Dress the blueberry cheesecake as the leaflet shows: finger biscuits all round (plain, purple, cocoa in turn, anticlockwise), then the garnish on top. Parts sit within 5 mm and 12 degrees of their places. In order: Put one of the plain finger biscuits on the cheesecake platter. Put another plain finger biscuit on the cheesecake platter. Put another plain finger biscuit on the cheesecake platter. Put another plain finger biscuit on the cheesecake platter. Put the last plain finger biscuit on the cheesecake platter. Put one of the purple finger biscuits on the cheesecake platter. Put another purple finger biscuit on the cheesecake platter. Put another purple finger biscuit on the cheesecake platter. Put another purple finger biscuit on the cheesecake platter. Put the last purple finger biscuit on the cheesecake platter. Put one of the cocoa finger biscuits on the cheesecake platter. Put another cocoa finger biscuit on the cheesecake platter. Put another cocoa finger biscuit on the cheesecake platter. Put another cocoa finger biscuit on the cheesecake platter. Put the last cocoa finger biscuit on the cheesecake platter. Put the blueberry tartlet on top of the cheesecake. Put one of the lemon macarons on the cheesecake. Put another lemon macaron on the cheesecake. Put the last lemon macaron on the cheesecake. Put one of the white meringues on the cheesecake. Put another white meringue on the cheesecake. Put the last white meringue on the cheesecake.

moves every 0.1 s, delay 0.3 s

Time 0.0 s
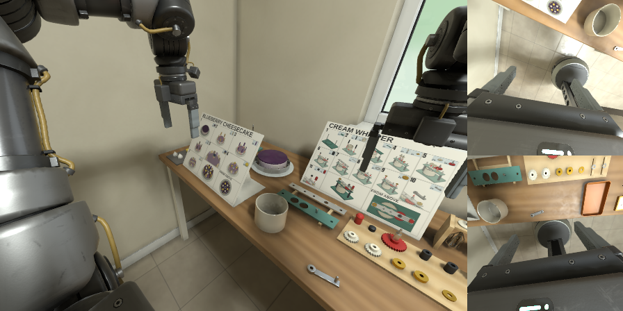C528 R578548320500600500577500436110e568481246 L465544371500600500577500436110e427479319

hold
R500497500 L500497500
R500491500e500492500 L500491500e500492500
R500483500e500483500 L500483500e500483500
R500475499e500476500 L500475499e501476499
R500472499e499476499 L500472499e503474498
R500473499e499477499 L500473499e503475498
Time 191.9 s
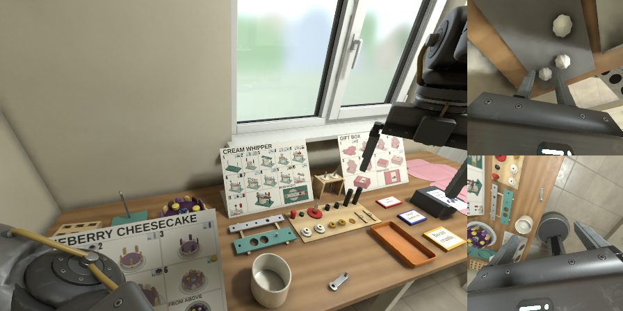C528 R578548320500600500577500436110e568481246 L369647275496600492590500457040e370515277

hold
L500500500
L500500500499500499485
hold
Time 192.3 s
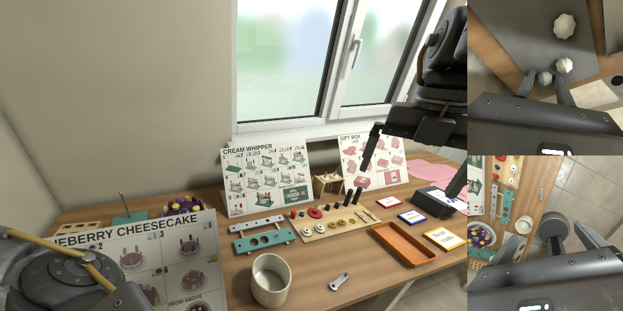C528 R578548320500600500577500436110e567481246 L369649275496600492590500457040e370517278

L500500500500500500500
hold
L501492500
L500478500
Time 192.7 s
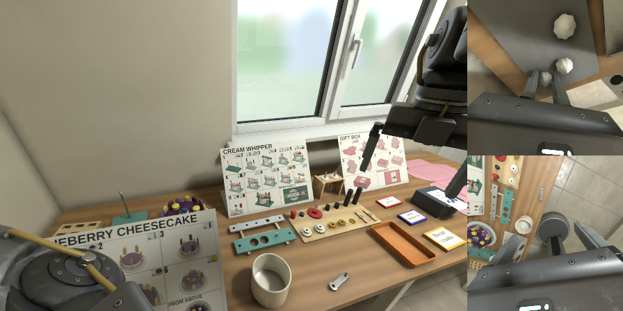C528 R578548320500600500577500436110e568481246 L369649275497600491590499457027e370517278

L498463504500499500500
L496454513e528456516
L494455527500499500500e531459532
L490465541500499500500e528470537
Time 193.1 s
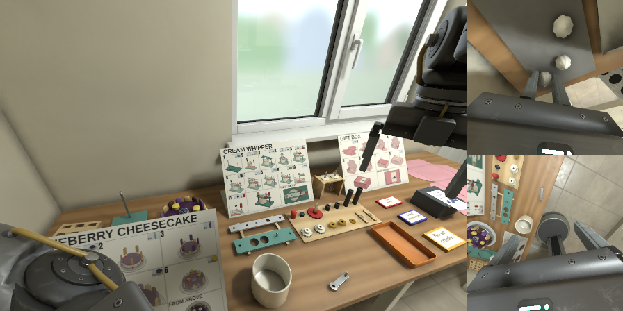C528 R578548320500600500577500436110e568481246 L369642276496600492590500457027e374510278

L490477553500498500500
L491485557500498499500
L496490559500498499500
L501493559501498500500
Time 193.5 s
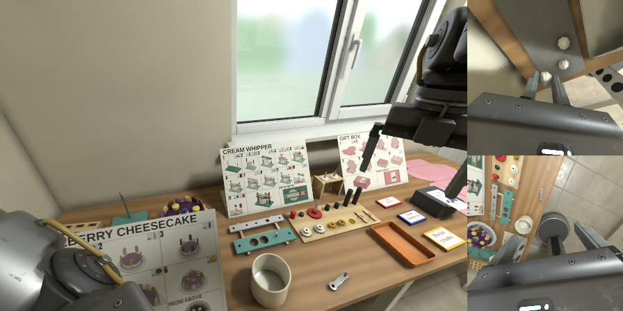C528 R578548320500600500577500436110e567481246 L365627290496600492591500459027e384497291

L507496559501498500500
L512497559500498500500
L518499557500498500500
L524500555500498500500e506507523
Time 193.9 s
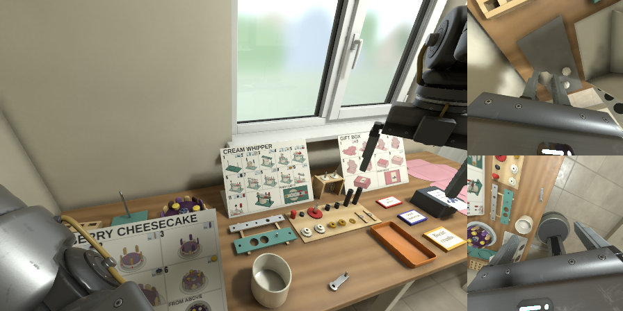C528 R578548320500600500577500436110e568481246 L365624311497600492592500461027e388496300

L529500552501498500500e505507521
L533500550501498500500e507507522
L536500547501498500500
L540500544500498500500
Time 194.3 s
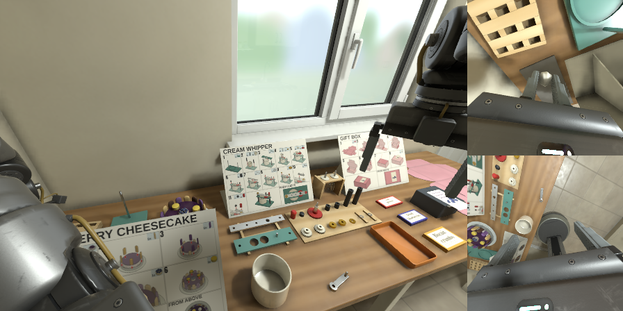C528 R578548320500600500577500436110e568481246 L374624336497600491593499464027e392499313

L543500542500498500500
L545500540500498500500
L547500538500498500500e516508526
L548499536500498500500e519508527
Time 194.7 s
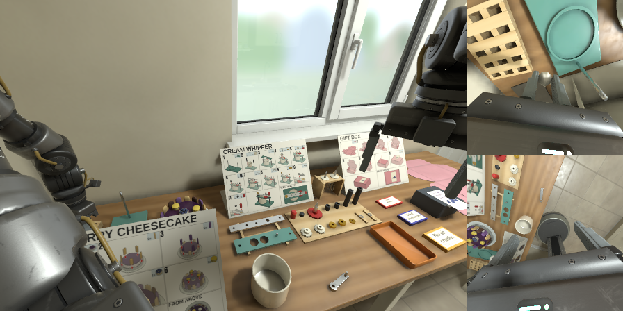C528 R578548320500600500577500436110e568481246 L387624352497600491594500467027e394501320

L550500535500498500500e520509527
L550500534501498500500e521510526
L551500533501498500500e524509526
L551499531500498499500e528508526
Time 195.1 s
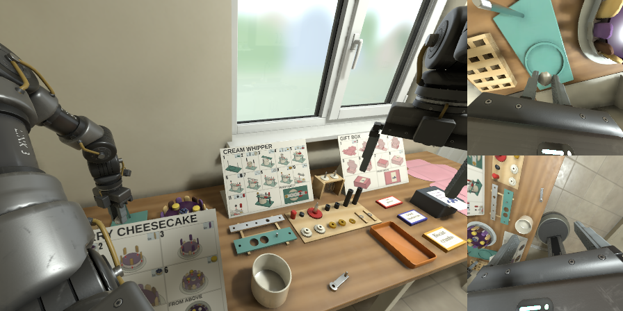C528 R578548320500600500577500436110e568481246 L408624368497600491595500470027e403506333

L551499531500498499500e532508526
L552500531e536508525
L552500531501498500500e539508524
L552500531e541508522
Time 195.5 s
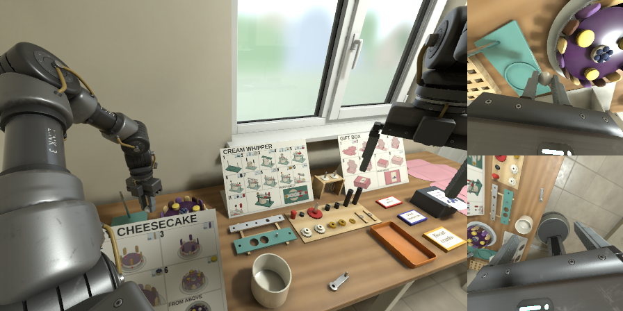C528 R578548320500600500577500436110e568481246 L428624381498600491596500473027e414509344

L547503528500498499500
L538509522
L524510514
L510506507501500500500
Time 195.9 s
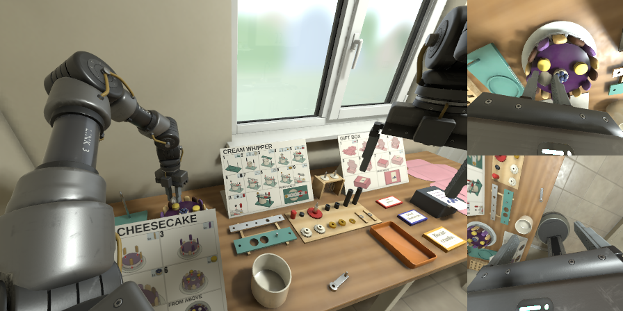C528 R578548320500600500577500436110e567481246 L445624392497600491597500474027e426512351

hold
hold
hold
hold
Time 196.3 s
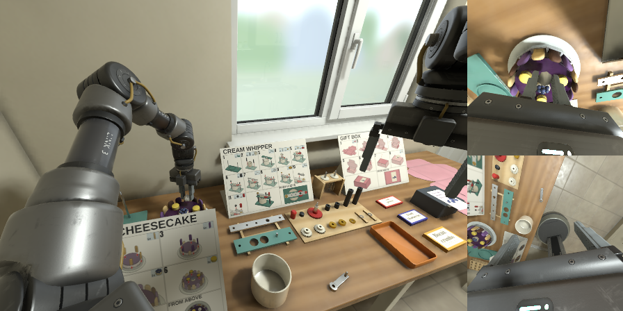C528 R578548320500600500577500436110e567481246 L454627397498600491597500476027e436516356

hold
L500508500
L500516500
L500519500
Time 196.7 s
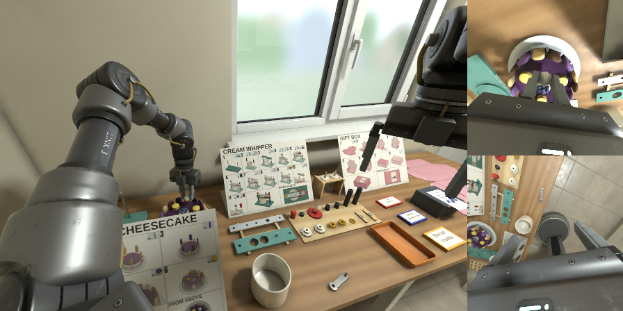C528 R578548320500600500577500436110e567481246 L454627397498600491597500475027e435516357

L499517501
L499512500
L500507499
L501503500
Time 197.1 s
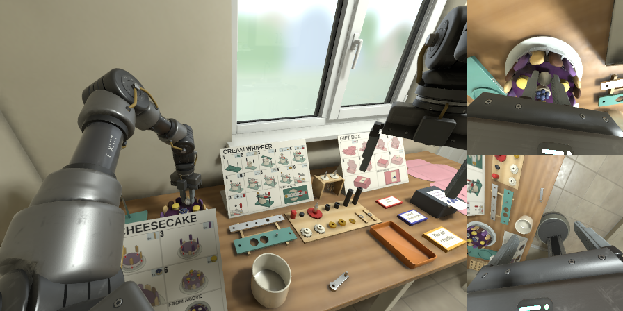C528 R578548320500600500577500436110e567481246 L454634398498600491597500475027e436520359

hold
hold
hold
L500500500500500500508
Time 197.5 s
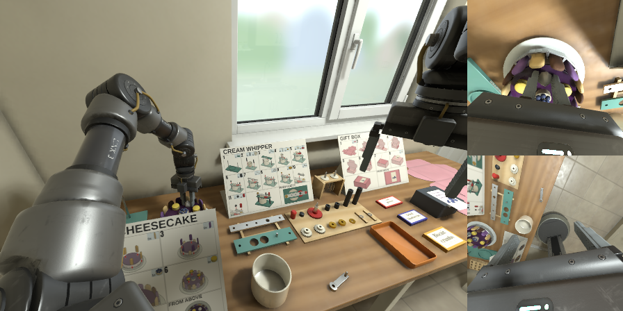C528 R578548320500600500577500436110e568481246 L454635398498600491597500475027e436522360

hold
hold
hold
L500498499
L500486499
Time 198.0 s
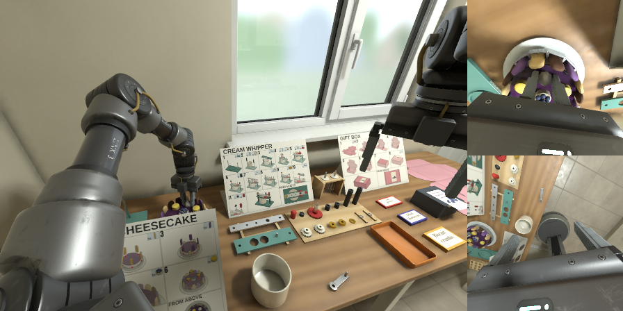C528 R578548320500600500577500436110e568481246 L454635398498600491597500475035e436522359

L498472498
L486467492
L471473482500500500505
L458484475
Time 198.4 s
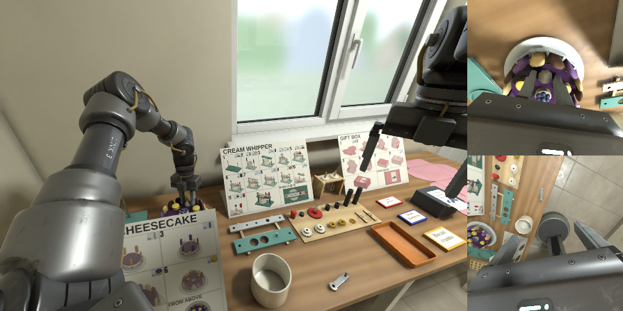C528 R578548320500600500577500436110e568481246 L454630397498600491597500475035e435518357

L451494471
L448500469
L448501468e459494474
L449500468e464492473
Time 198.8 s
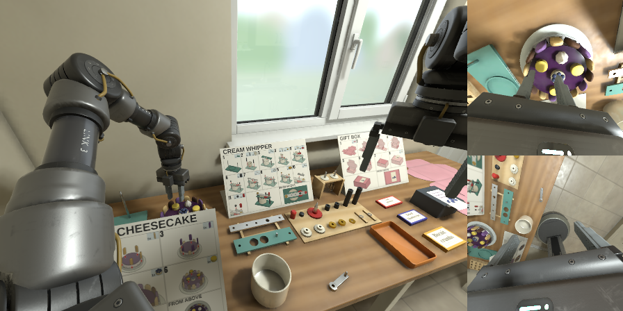C528 R578548320500600500577500436110e567481246 L442623390498600492597500475040e425512352

L449499468500501501500e468491471
L449499467500502500500e471491470
L449500467501503500500e475490470
L450500466501503500500
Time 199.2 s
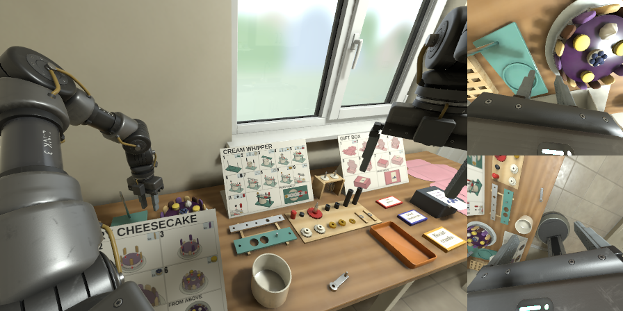C528 R578548320500600500577500436110e568481246 L419623376498600492597499475040e405509338

L451500465501503501500
L452499464501502500500
L453499463501502500500
L454500460501502500500
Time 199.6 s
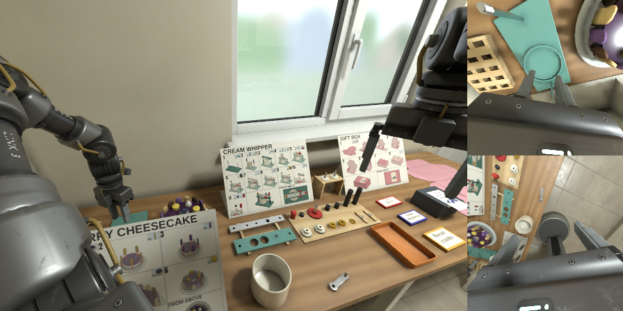C528 R578549320500600500577500436110e568481246 L399624363499600493596499471040e395506326

L457500458501503500500e491491473
L460500455501503500500
L462499453501503500500
L468499449501502500500
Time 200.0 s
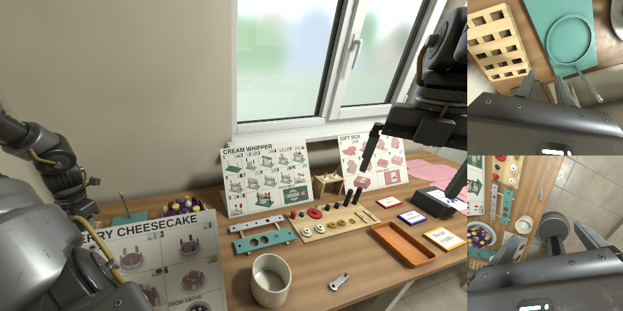C528 R578548320500600500577500436110e568481246 L381624347499600495595499468040e390502314

L473500446501502500500
L481501443501502500500
L488502441500503500500
L499504441500503500500
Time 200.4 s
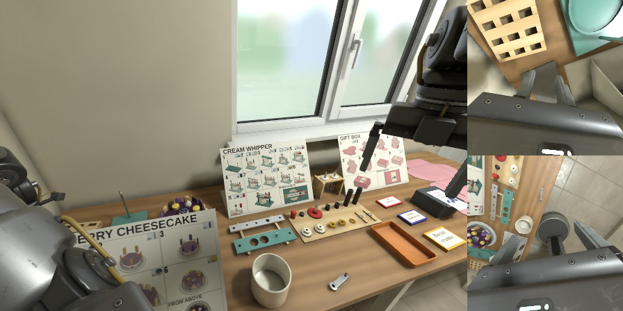C528 R578548320500600500577500436110e568481246 L368623328499600497593500465040e386499301

L507506441501503500500e498494475
L515509443501503499500e501495491
L520513446e501500506
L525520451500502500500e493511505
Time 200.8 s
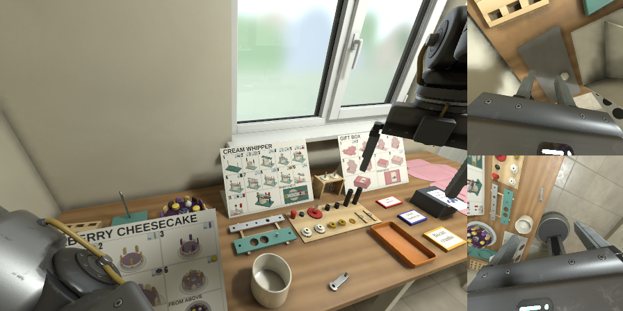C528 R578548320500600500577500436110e568481246 L367625304499600498592500461040e384497288

L525526457501502500500e483520492
L520531469e476528486
L512531481500501499500
L506521492
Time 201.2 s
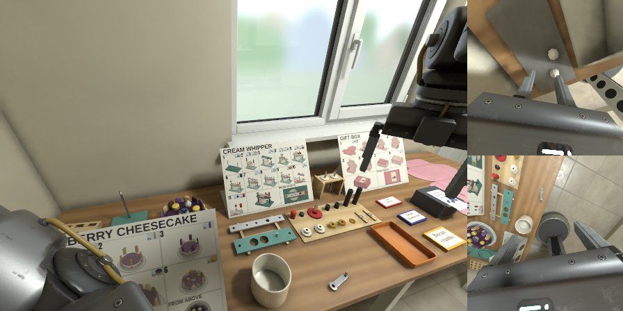C528 R578548320500600500577500436110e567481246 L374631287500600499591500458040e383498289

hold
hold
hold
hold
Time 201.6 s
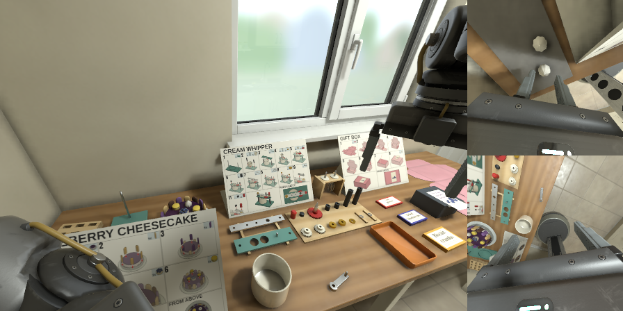C528 R578548320500600500577500436110e568481246 L379641280501600500590499457040e375509285

hold
L499509501
L499518502501500501500
L499520502
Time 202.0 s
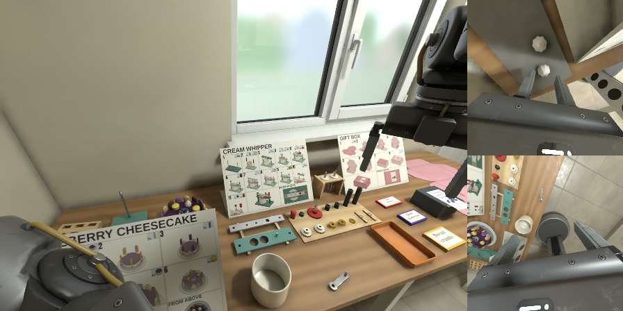C528 R578548320500600500577500436110e567481246 L379641280501600500590499457040e375508285

L499517500
L500511499
L500507500
hold
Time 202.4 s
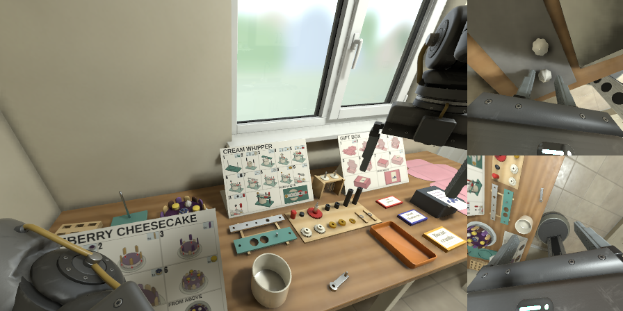C528 R578548320500600500577500436110e568481246 L378648280500600500590500457040e371515285

hold
hold
L501500499500500500485
hold
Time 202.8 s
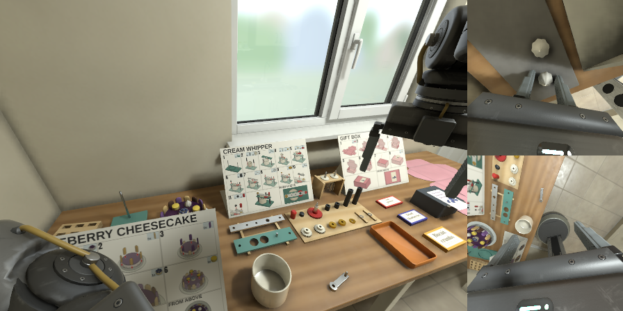C528 R578548320500600500577500436110e567481246 L378650280500600500590500457040e370517285

hold
hold
hold
hold
L500492500
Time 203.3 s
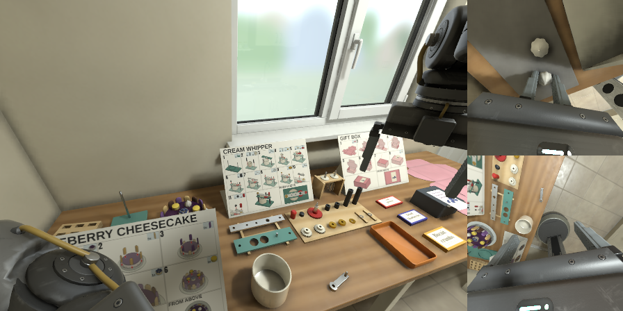C528 R578548320500600500577500436110e567481246 L378650280500600500590500457027e370518285

L500478500
L497463504500502500500
L493454512500507500500
L487455525500511500500
L481465539500515500500
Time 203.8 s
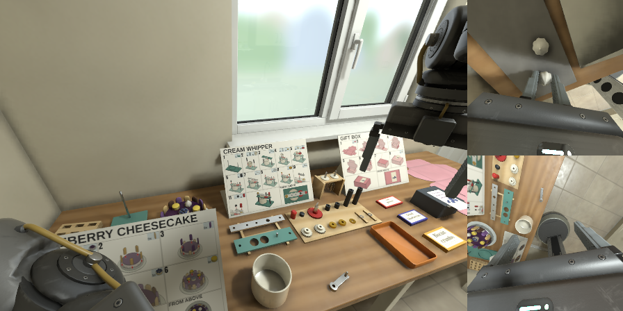C528 R578548320500600500577500436110e568481246 L378642281500600500590500456027e374510285

L478476550500518500500
L479485556500519499500
L485490558500519499500
L491493559500518500500
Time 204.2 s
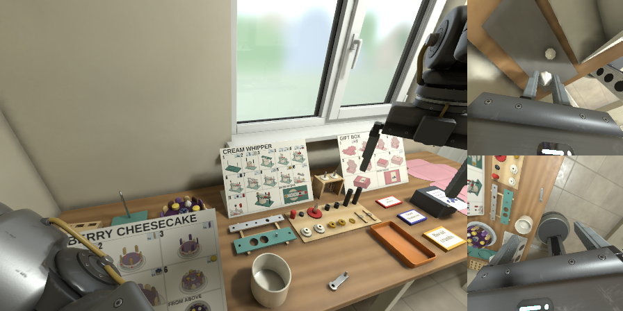C528 R578548320500600500577500436110e567481246 L371627294499600500580500440027e386496294

L499495561501518500500
L506498560501518500500
L514500559501518500500
L520500556501518500500
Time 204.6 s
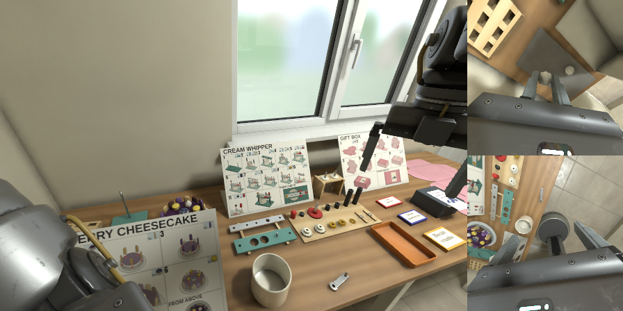C528 R578548320500600500577500436110e567481246 L367624317500600499563499422027e391496306

L527499553500518500500
L534499550500519500500
L540500547501516500500
L544500543501512500500
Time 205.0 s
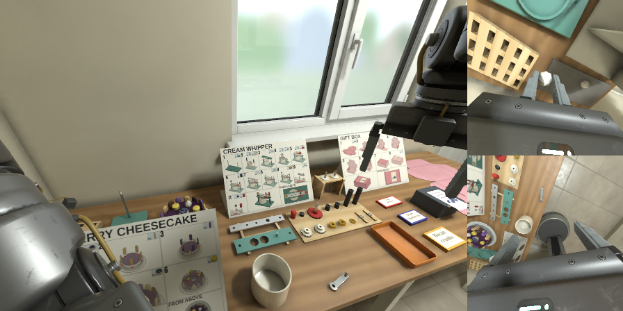C528 R578548320500600500577500436110e568481246 L373624337500600500544500410027e394498314

L546500539501507500500e520502524
L549499536
L551500532
L553499529500500500500
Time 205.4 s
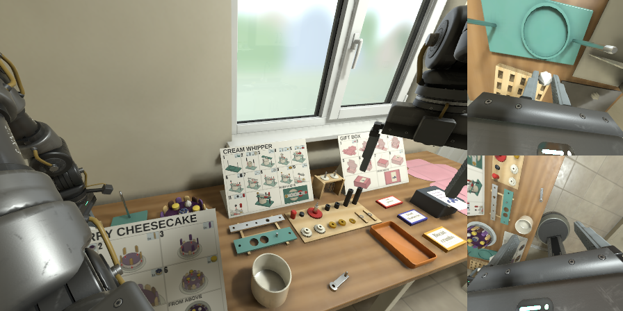C528 R578548320500600500577500436110e568481246 L391624358500600500525500403027e402499326

L555500527
L556499525e527503522
L557500522e530503522
L558500521e530504521
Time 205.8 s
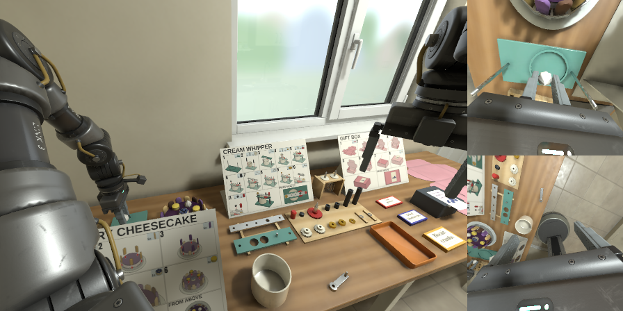C528 R578548320500600500577500436110e568481246 L412624370500600500524500403027e410501335

L552504517e518511518
L541508513e512514516
L527510507
L513506503
